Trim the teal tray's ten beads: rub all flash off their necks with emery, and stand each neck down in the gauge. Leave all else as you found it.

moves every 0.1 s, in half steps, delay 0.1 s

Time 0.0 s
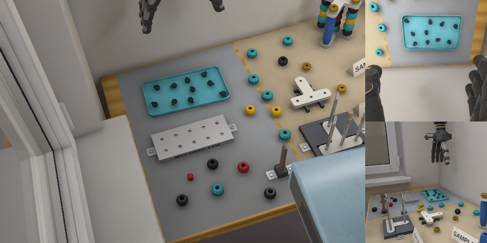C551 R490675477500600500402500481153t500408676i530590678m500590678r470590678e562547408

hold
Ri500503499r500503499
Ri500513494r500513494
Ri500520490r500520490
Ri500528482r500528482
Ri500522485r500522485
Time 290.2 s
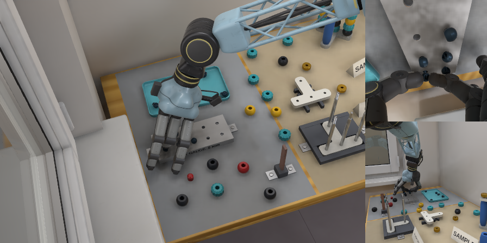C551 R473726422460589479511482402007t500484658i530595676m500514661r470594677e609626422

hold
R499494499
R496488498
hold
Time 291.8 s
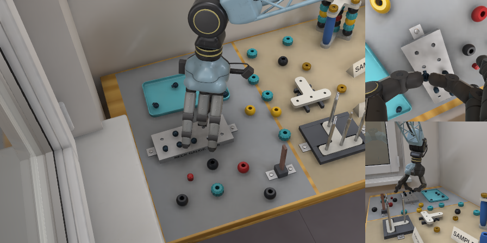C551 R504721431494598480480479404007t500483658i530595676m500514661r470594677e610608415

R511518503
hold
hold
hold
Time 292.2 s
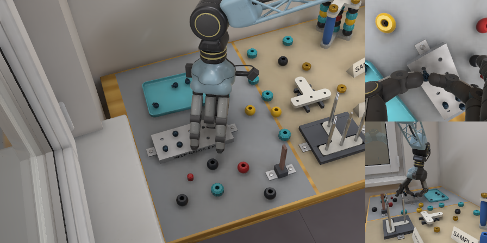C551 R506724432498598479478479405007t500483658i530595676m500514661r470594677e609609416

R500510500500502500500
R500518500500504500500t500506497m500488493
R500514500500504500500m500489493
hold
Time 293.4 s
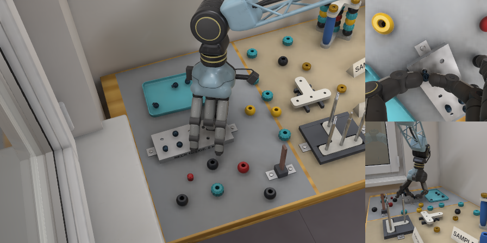C551 R506726432498598479476479405009t500482658i530595676m500514661r470594677e608610416

Rt500496500m500503500
Rt500497500i500505497m500503500r500506497
Rt500499500i500517491r500517491
Ri500520488r500523486
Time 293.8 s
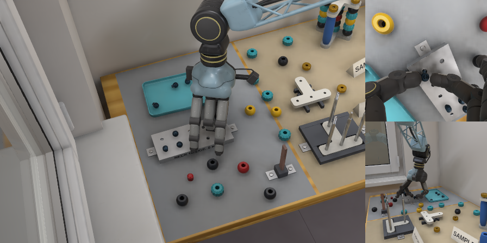C551 R506726432498598479476479405014t500480658i530595676m500517661r470595676e608610416

Ri500516490r500521486
Ri500514490r500513490
R500500500500500497500i500511491r500509493
R499500501498494486500m500500499r500506495
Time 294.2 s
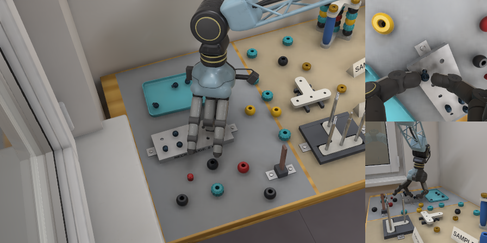C551 R506726432498598479476479405015t500480658i530616664m500518661r470619662e608610416

R497500500494488470500i500503497e426516502
R494502500492484459500i500505496
R493502501491482451500i500505496
R493500498494482454500i500505496r500502498
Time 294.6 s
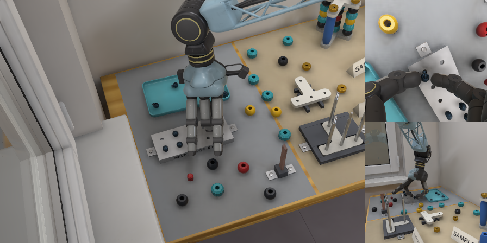C551 R506727432517596476479480404015t500480658i530620661m500518660r470623659e595613417

R494500497498486464500
R499498499500492479500
Rr500503497
hold
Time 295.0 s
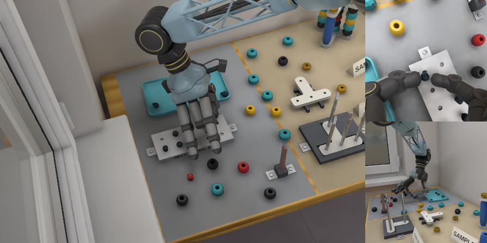C551 R506726432543587476483481403015t500480658i530625657m500518660r470622659e576618414

hold
Rt500503500m500497500r500502498
Rt500505500m500495500
hold
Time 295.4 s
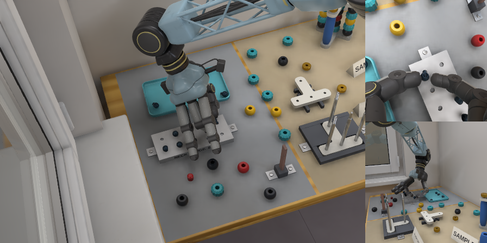C551 R506726432543587476483481403013t500481658i530625657m500517660r470622659e575618414

Rt500505500m500495500
Rt500500499m500499499
Rt500501498i500497503m500496497r500501499
Ri500493506m500494496r500497502
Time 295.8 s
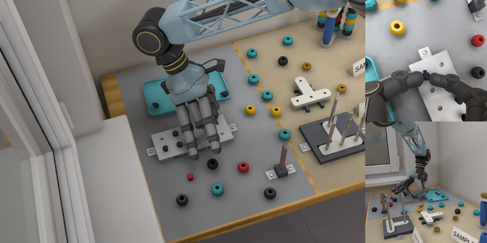C551 R506726432543587476483481403008t500484659i530625657m500515661r470621660e575618414

Rt500503498i500493506m500494497r500494505
R500494500i500492506m500495498r500494505
R500480500i500492506r500496503
R500472500i500492506
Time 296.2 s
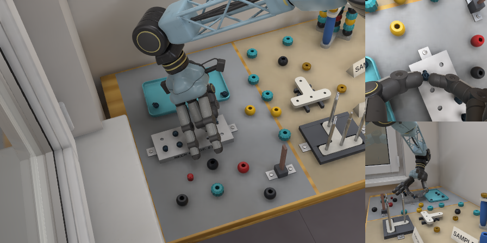C551 R506725432543587476483481403008t500483658i530616664m500514660r470614666e576617414

Ri500492505
Ri500492505r500499501
R500500500r500498501
Ri500493504
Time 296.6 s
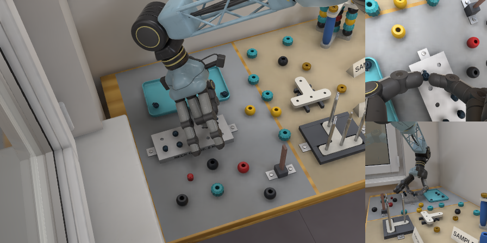C551 R506723432543587476483481403008t500483658i530607670m500514660r470612668e576616413

hold
hold
R476494492502496511500t500504498m500494497r500506496e510496502
R450486483503492524500t500506497m500490495
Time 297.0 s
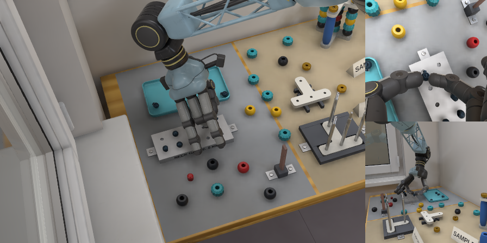C551 R505722432542587476484481403008t500483658i530602673m500514660r470604672e576615413

R422482473505488538500t500507496i500497501m500489494r500505497
R401486465506484551500i500495502m500488494r500502498
R394496463503482557500t500508496i500495502e536502510
R400506467500484554500r500499500e537524517
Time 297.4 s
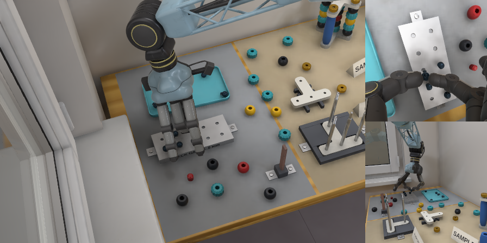C551 R484720425512598483502482402008t500483658i530597675m500514660r470608670e582612414

R428520476498488540500i500498501r500495503
R457524485497494524500i500498501r500492504
R481516493498498513500
hold
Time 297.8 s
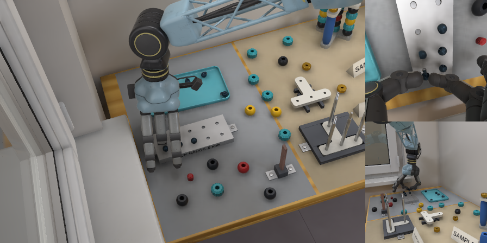C551 R472724421494598482511483402008t500483658i530595676m500514660r470601673e584618416

R500500500r500494503
hold
hold
R500506500
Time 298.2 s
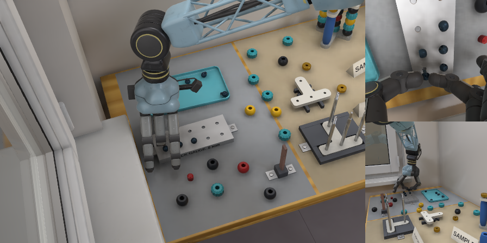C551 R472724421494598482511483402008t500483658i530595676m500514660r470596676e585618416

R500510500
R501510501500500506500
R503506500499502511500
R504502499499504517500
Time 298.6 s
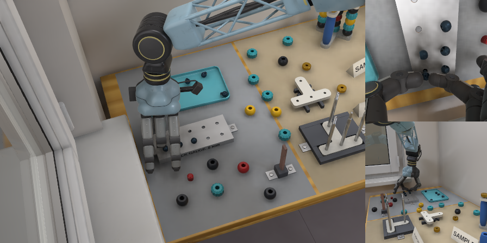C551 R472726421491598482511483402008t500483658i530595676m500514660r470596676e585619417

R501502499498504518500
R504500502496502520500
R504502502498502521500
R504502502498504521500
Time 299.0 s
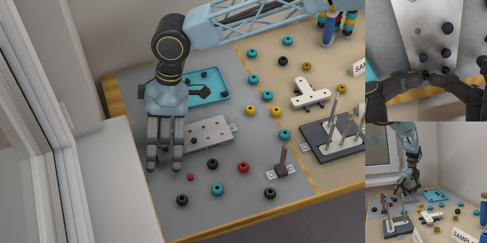C551 R473726421478596481511483402008t500483658i530595676m500514660r470595676e594620419

R506502500498504521500e555526513
R506502500498504521500
R506502500496504520500
R503502500498502513500
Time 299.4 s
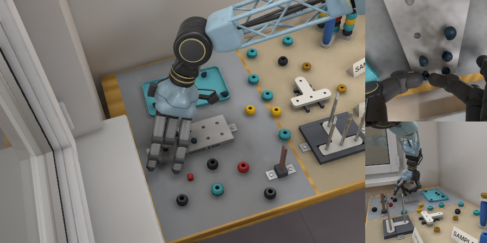C551 R473726421462590480511483402008t500483658i530595676m500514660r470595676e608625421

hold
hold
Rt500505497m500491495r500499500
Rt500502499m500497498
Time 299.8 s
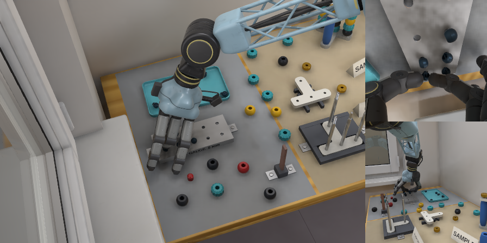C551 R473726422460589480511483402008t500483658i530595676m500514660r470595676e610626422

Rt500499500m500501500r500501500
Rr500501500
Rt500498500m500501500
Rt500498500m500502500
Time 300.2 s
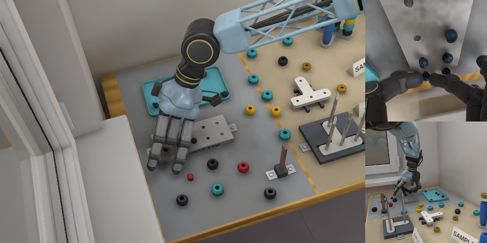C551 R473727422460589480511483402009t500483658i530595676m500515660r470596676e610626422

Rt500497500i500504498m500503500r500503498
Ri500515492r500516491
Ri500519489r500517490
Ri500514492r500515491
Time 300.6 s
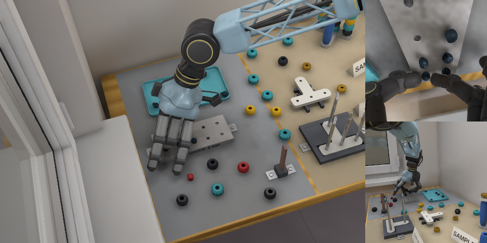C551 R473726422460589480511483402014t500480658i530606670m500517660r470607670e610626422

Ri500508495
Ri500507495r500507495
R501498499i500508494r500508494
R501488499i500508494r500508494
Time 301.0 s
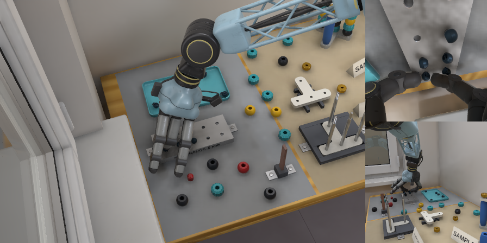C551 R473726421460589480511483402015t500480658i530617663m500518660r470617663e610626422

R500480500i500506495r500506495
R500476500i500504496r500504497
R500480500i500503498r500502498
R500486500
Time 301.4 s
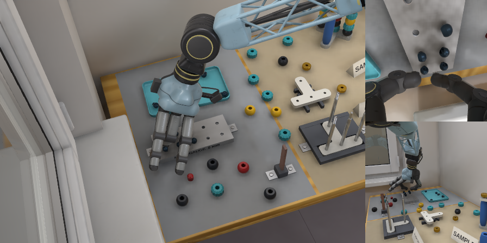C551 R473722421460589480511483402015t500480658i530623658m500518660r470623659e610623421

hold
hold
hold
R512496513500498494500
R527492527502496487500
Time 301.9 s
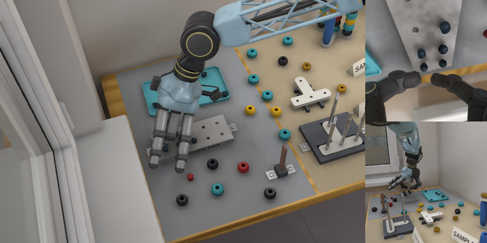C551 R474721422460589480511483402015t500480658i530624657m500518660r470624657e610623421

R547496543504494478500
R562504560504490469500
R571508570505488463500e472490496
R577510573505490461500e465492497
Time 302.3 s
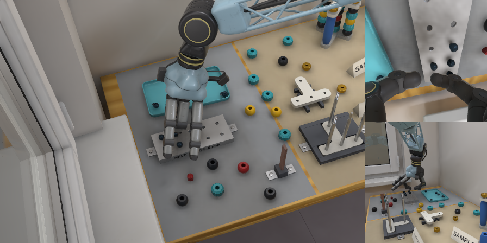C551 R485721432477595480514483402015t500480658i530624657m500518660r470624657e607620420

R578510575506490459500e458490495
R578508575506488459500e454492493
R573510569506488462500e454496493
R563508561507490466500e458498495
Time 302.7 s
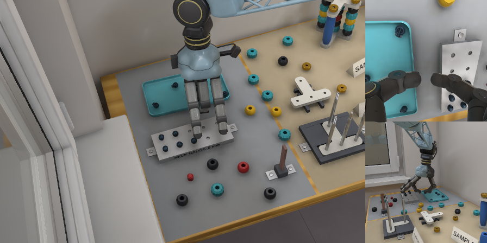C551 R500723446502598482517482403015t500480658i530624657m500518660r470624657e602619419

R549506548508494474500
R534504531507496481500
R518502516503496489500
hold
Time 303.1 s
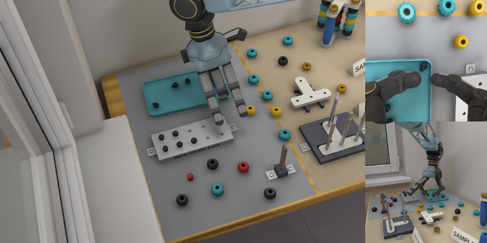C551 R512725457522597487519483403015t500480658i530624657m500518660r470624657e595619418

R500500500
hold
hold
R506512500
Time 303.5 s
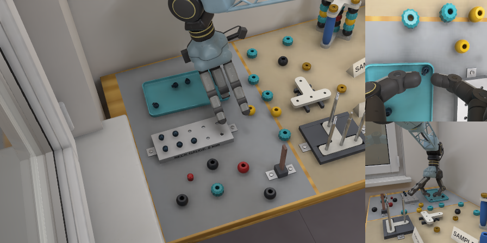C551 R512725457523596488519483403015t500480658i530624657m500518660r470624657e594619418

R511522503
R508522503
R503512503500496500500
R499506501499492499500i500500499
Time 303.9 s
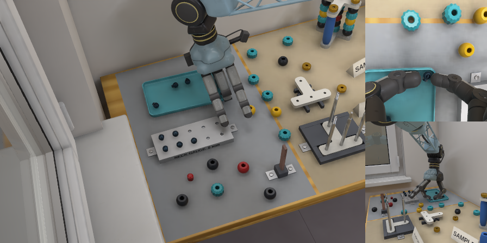C551 R514729458524596488520483404015t500480658i530624657m500518660r470624657e595620419

R500502503499492499500
R498502504500492497500i500501499
R498500504500490497500
R499500501499490499500
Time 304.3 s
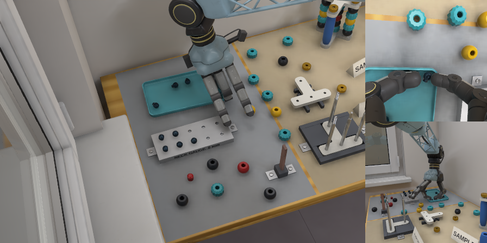C551 R513729459526596489526482405015t500480658i530625656m500518660r470624657e593621419

R500500503500490500500
R500500503501488499500
R497500503503488497500
R497498503506488497500e493496498
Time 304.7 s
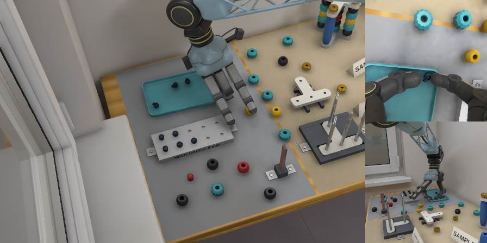C551 R513729459528596492534482408015t500480658i530625656m500518660r470624657e591621419

R497498503507488496500
R499500501507488496500
R496500501507488496500
R499498501507488496500
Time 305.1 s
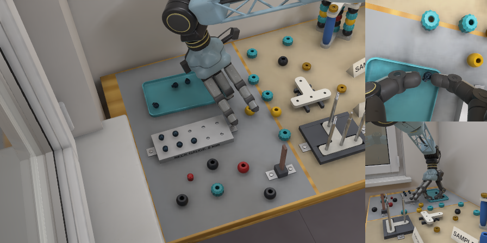C551 R513729460531595499542486410015t500480658i530625656m500518660r470624657e590619418

R498498504507488496500
R498500504509488498500
R496500504509488498500
R494500505506490497500
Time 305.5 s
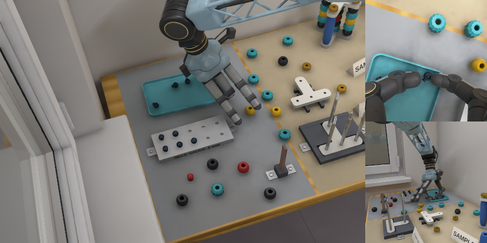C551 R512729461532594506549489413015t500480658i530625657m500518660r470624657e588617417

R492498510504492496500
R494498511504494496500
R494492508504494499500
R498480504e504494499
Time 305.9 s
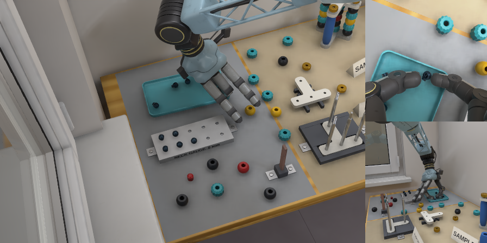C551 R511729463534593512553491416015t500480658i530625657m500518660r470624657e585617416

R500472500
R501480499
hold
hold
